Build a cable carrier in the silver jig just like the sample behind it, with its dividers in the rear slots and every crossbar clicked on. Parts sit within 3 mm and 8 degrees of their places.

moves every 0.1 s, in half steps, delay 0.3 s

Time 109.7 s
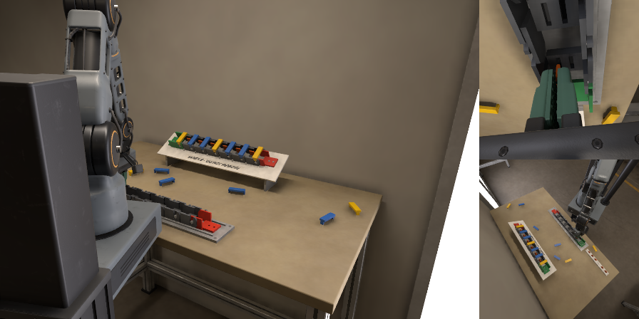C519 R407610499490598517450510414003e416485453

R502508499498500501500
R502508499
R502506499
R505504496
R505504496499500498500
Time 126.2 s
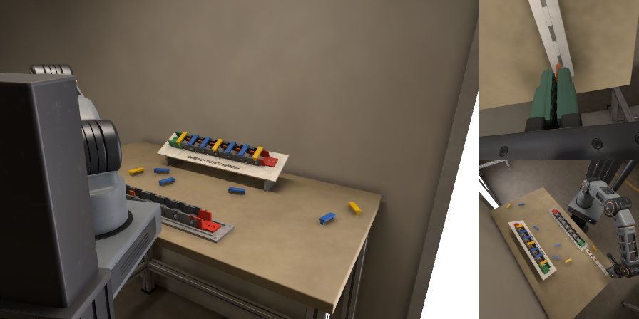C519 R332604542500600500441500419003e377530476

R595498447502580504500
R586502451502580504500
R583500454503580503500
R581500455505578502500
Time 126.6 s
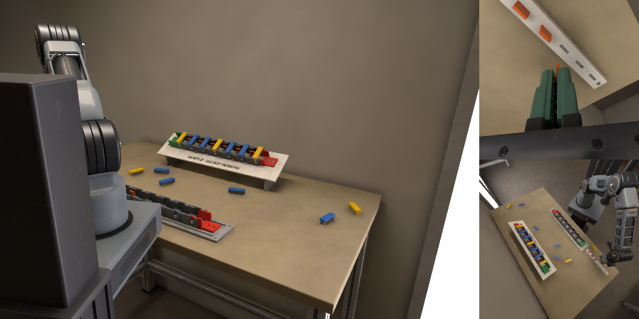C519 R349599532498600502412499453003e388506469

R579500456504578500500
R578500459504580500500
R578500459504580500500
R578500459504578500500
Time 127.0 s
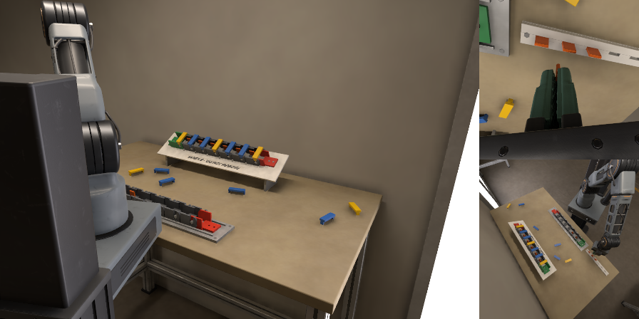C519 R368599521497600507401496516003e397494461

R577500457504578498500
R577500457506580498500
R581500455505580496500
R583500454505580496500
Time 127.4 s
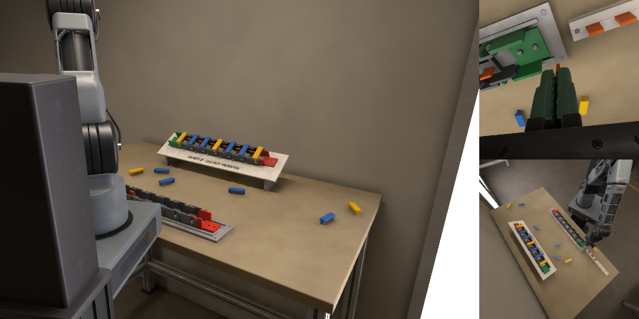C519 R383599513501599510421495562003e405487454

R587500453503580497500
R591500449502580495500
R596502445502578495500
R598508444501574493500
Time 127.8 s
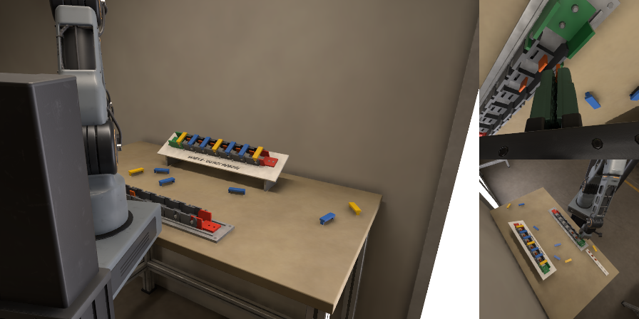C519 R399599504509599511468493594003e411483447

R596518445500568494500
R575536458500554496500
R548548474500538496500
R521546489498520496500
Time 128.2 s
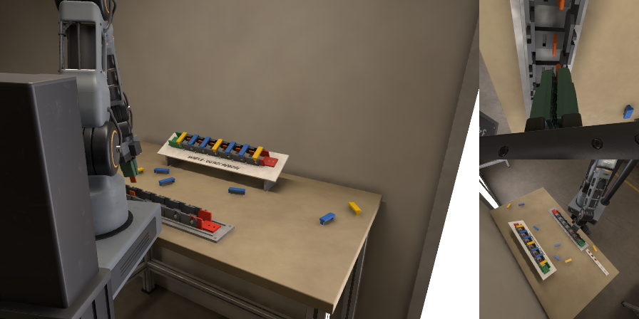C519 R421600491518598504529491595003e417480442

R506534498499508498500
R500518500
hold
hold
